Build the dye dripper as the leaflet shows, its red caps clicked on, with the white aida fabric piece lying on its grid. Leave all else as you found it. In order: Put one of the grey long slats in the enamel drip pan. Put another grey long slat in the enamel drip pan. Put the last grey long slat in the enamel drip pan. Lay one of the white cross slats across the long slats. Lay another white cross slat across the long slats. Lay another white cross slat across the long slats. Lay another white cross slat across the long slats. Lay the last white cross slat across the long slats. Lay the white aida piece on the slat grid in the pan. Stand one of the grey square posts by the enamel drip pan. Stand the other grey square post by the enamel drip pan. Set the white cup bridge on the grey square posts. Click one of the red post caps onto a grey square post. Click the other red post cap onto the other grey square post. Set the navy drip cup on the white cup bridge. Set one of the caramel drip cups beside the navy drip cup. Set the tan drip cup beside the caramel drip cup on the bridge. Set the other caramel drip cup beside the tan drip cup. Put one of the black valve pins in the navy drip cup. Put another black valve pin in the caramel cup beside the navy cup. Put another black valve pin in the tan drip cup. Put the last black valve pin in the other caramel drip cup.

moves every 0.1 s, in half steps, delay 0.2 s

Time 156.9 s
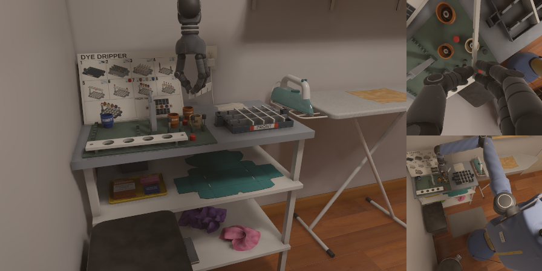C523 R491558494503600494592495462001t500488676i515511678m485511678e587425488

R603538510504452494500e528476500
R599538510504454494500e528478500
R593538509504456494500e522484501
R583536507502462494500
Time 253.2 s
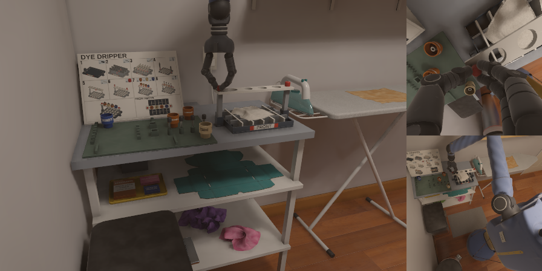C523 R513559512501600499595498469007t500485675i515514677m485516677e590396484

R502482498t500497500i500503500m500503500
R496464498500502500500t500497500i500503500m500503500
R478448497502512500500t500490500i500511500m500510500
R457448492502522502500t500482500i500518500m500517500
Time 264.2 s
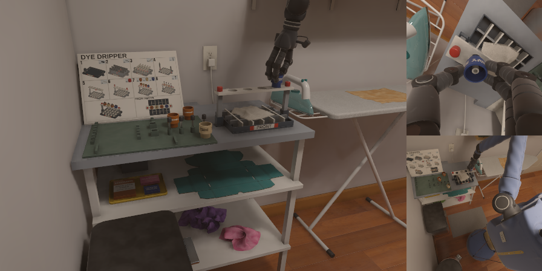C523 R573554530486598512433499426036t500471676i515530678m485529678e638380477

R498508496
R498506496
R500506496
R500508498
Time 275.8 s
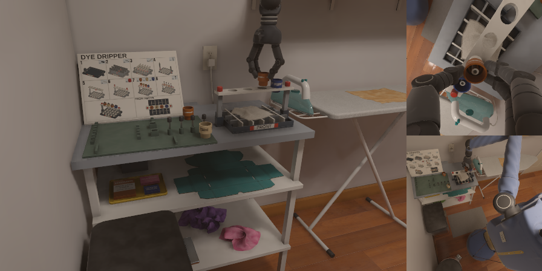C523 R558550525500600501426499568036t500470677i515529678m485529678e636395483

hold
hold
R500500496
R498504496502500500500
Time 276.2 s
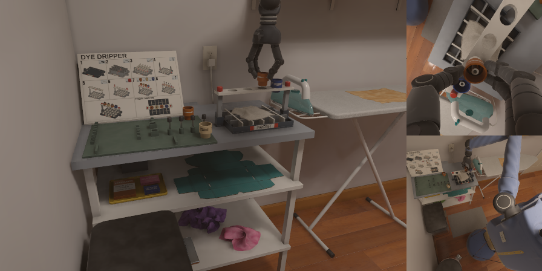C523 R558550525500600501426499568036t500470677i515529678m485529678e636395483

R498506496
R498506494502500500500
R498506494
R498508496
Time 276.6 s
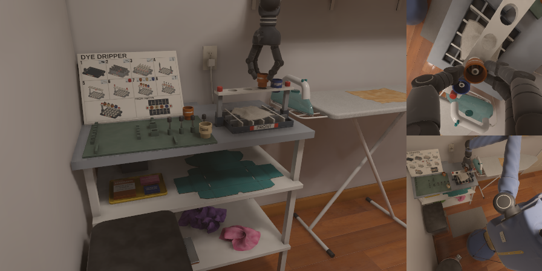C523 R557552525500600502426499568036t500470677i515529678m485529678e635396483

R500508498
R500508498
R500508496
R498508496502500500500
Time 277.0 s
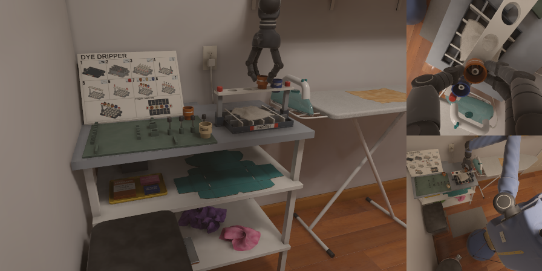C523 R557554524500600503426498568036t500470677i515529678m485529678e634397483

R498506498
R500506498
R500506496
R500506496
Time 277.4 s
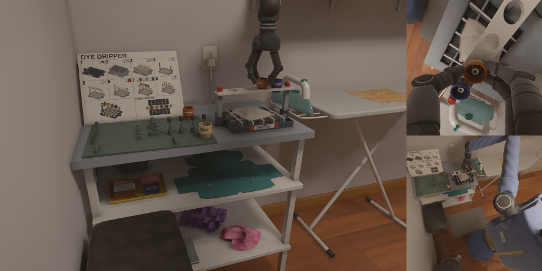C523 R557556524500600503426498568036t500470677i515529678m485529678e634398484

R500504498
Ri500490497m500490496
R500498496
hold
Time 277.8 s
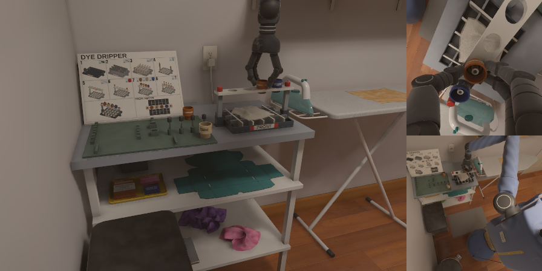C523 R557558525500600503426498568036t500470677i515529678m485529678e633399484

hold
hold
Rt500507498i500495499m500494499
Rt500501500i500499500m500499500
Rt500499500i500501500m500501500
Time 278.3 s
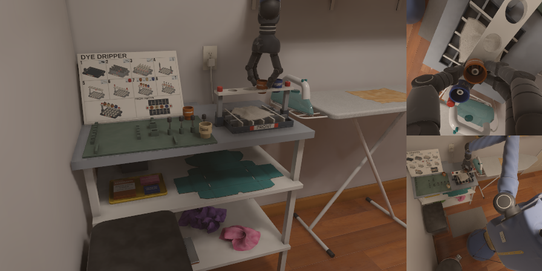C523 R557558524500600503426498568036t500470677i515528678m485529677e633399484

Rt500497500i500502500m500503500
Rt500496500i500504500m500504500
Rt500493500i500507500m500507500
Rm500505500
Rm500502500
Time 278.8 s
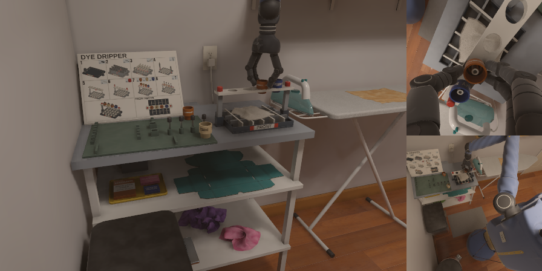C523 R557558524500600503426498568042t500467677i515531678m485532678e633399484

Rt500499500
hold
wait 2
R500486498
R500468498
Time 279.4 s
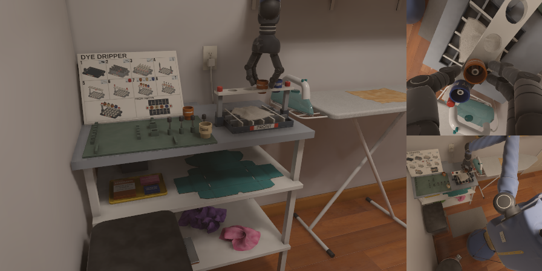C523 R557558524500600503426498568052t500461677i515537678m485537678e633399484

R493452490500498498500
R477442477500490498500e492484496
R456448462500482500500e478486499
R433470446498474500500e456496507
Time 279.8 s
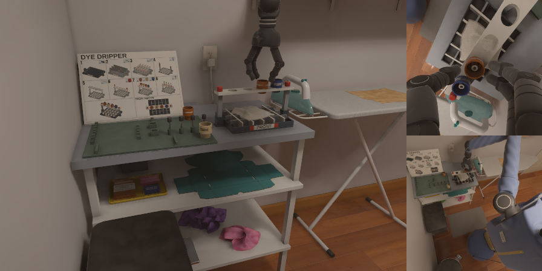C523 R556551524501600503425498566052t500461677i515537678m485536678e634396483

R420492433498466498500e437506512
R412506429498464498500e427516514
R414512429500464500500e429524514
R416516431500464500500
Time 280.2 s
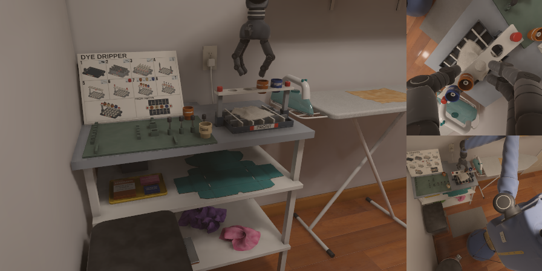C523 R542546512500600503413499549052t500461677i515537678m485536678e628393483

R420524431498464500500
R426538434498468500500
R430554440500470500500
R437566446500472500500
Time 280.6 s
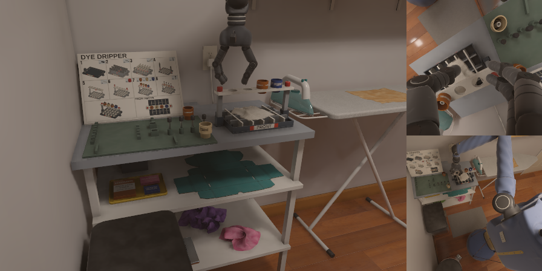C523 R524551497500600502403499524052t500461677i515537678m485536678e614397486

R441570449498474500500
R445570453500476502500
R451564457500478502500e430554500
R464552464500482502500
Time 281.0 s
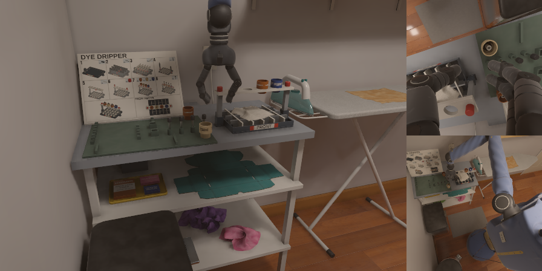C523 R510566486500600501400500504052t500461677i515537678m485536678e596406487

R475540475500488502500
R485528483500492500500
R493518488500496500500
hold
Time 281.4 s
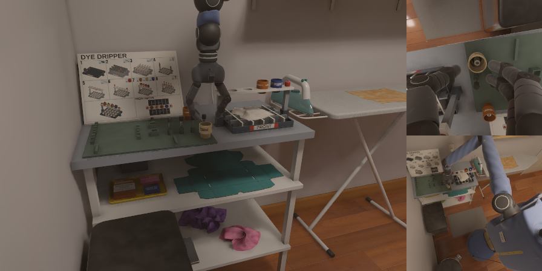C523 R502577480500600501400500492052t500461677i515537678m485536678e584415487

hold
hold
hold
hold
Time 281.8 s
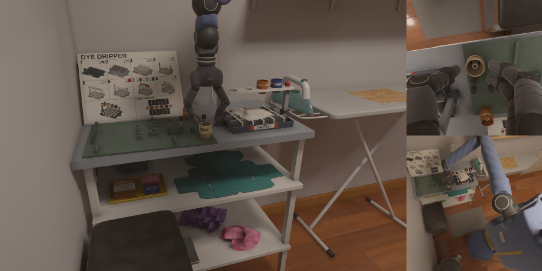C523 R501579479500600501400500491052t500461677i515537678m485536678e581416487

R504498500
hold
R504496500
hold
hold
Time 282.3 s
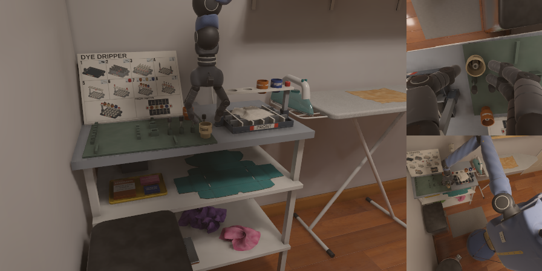C523 R502579479500600501400500491052t500461677i515537678m485536678e581416487

R502506498
R502516498
R502526498
R502530500
R500522500500500502500
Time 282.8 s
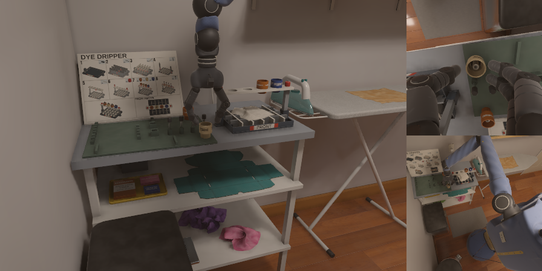C523 R502581479500600501400500491052t500461677i515537678m485536678e580417486

R502510498
hold
hold
hold
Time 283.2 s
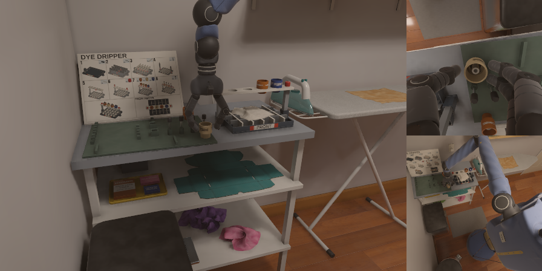C523 R501587479499600501400499491052t500461677i515537678m485536678e577419486

hold
Rt500505500i500495500m500496500
Rt500506500i500494500m500495500
Rt500506500
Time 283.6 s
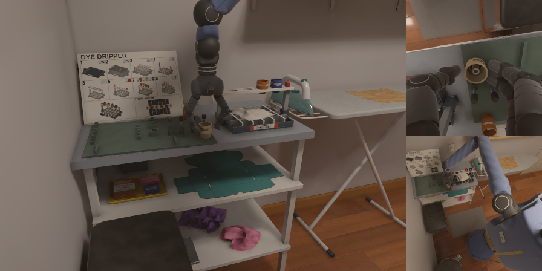C523 R502587479499600501400499491052t500462677i515537678m485536678e577419486

Rt500506500i500494500m500495500
Rt500506500i500494500m500495500
Rt500502500i500499500
Rt500503499i500497499m500499500
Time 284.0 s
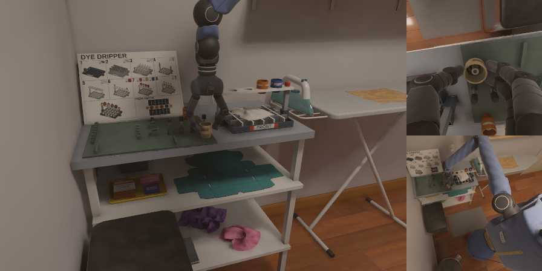C523 R501587479499600501400499491039t500469677i515531679m485531678e577419486

Rt500508497i500494498m500496499
Rt500512496i500490497m500493498
Rt500513496i500490497m500491497
Ri500489497
hold
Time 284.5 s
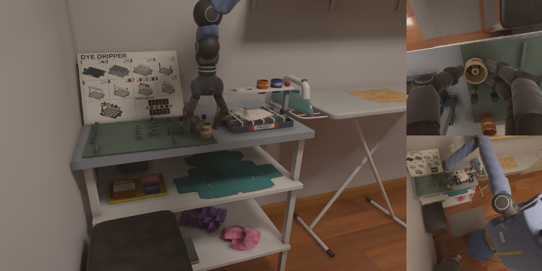C523 R501587479499600501400499491037t500470676i515530678m485530678e577419486

hold
R502486498
R502472500
R508456504500504500500
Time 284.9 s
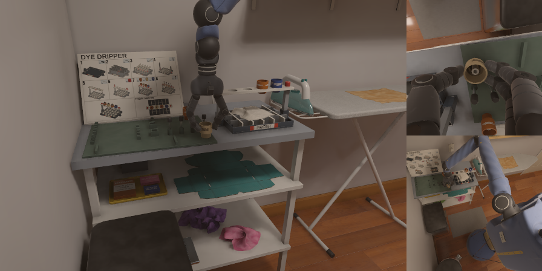C523 R501587479499600501400499491036t500470676i515530678m485529678e577419486

R515442509500506500500
R517424515500510500500e544476505
R523414519500512500500e552474505
R532408526500516500500
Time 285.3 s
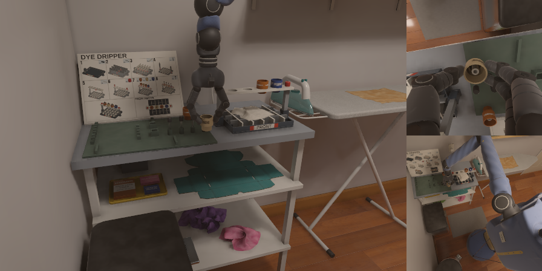C523 R502578480499600501400499493036t500470676i515530678m485529678e583415487

R540410536500522500500
R545414544498526500500
R551420547498530498500
R557428553500532498500e564474496
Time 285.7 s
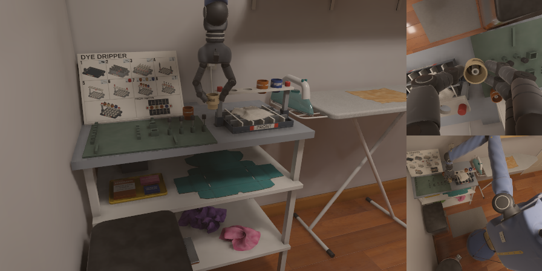C523 R509560486498600502400498505036t500470676i515530678m485529678e597406487

R559440557500534500500
R566464564500538500500
R570490568500542498500
R570510568500540498500
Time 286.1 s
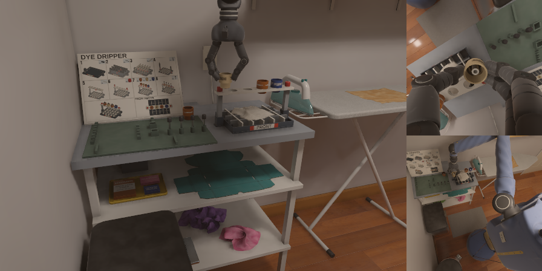C523 R520545498499600501404498529036t500470676i515530678m485529678e614398486

R566518564500538500500
R555520551500532500500
R544518540500524500500e512524505
R530516526502516500500
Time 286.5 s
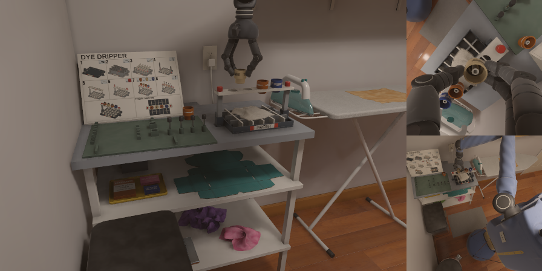C523 R535546513500600501417499556036t500470676i515530678m485529678e623397485

R517512513502510500500
R508506504502506498500
hold
hold
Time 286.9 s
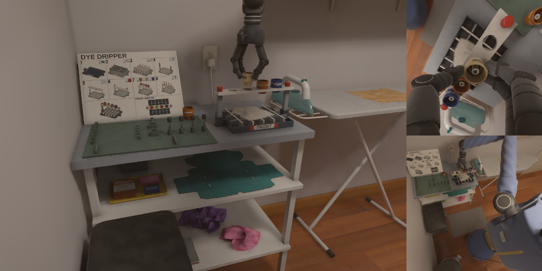C523 R543550520500600501426499567036t500470676i515530678m485529678e627399485

hold
hold
hold
R496498496
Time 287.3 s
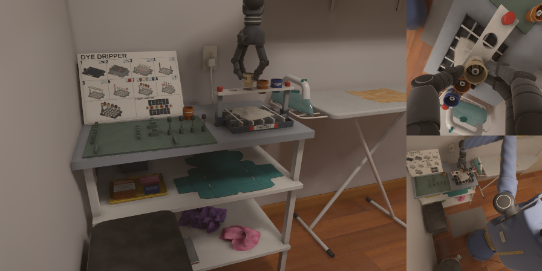C523 R543550520500600501427499568036t500470676i515530678m485529678e627399485

hold
hold
hold
hold
R500502496500500502500
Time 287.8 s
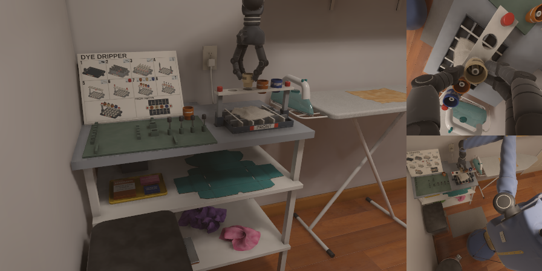C523 R542551520500600501427499568036t500470676i515530678m485529678e626400485

R500506496
R500506498502500502500
R500506498
R500508498
R500508498
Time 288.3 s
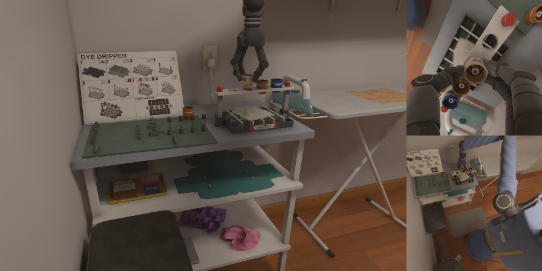C523 R542552520499600502427498568036t500470676i515530678m485529678e627400485

R500508498
R500506496
R500506496
R500506496
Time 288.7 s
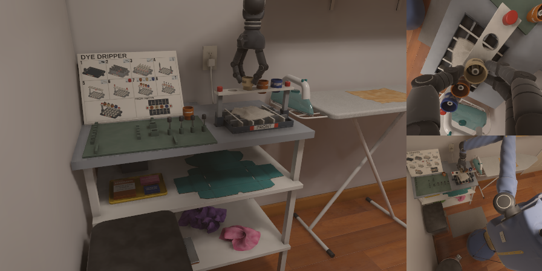C523 R542554520499600502427498568036t500470676i515530678m485529678e626401486

R500508498
R500508498
R500508498
R500504496
